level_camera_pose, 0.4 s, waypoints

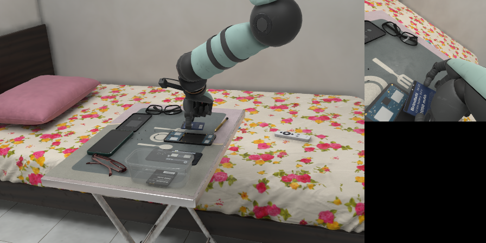R -1 487 1154, -11 99 -2, 27 5 96, 32, tips 15 14 111, 24 78 113, 5 44 65, -12 42 58, -28 39 53. Base. Camera 521, -2 38 93, 100 6 0
R500622538489599498527505596032t500500500i500500500m500500500r500500500l500500500 B500500500

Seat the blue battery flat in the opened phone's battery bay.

R499626532488599499543506590017t501504500i500496499l500499501
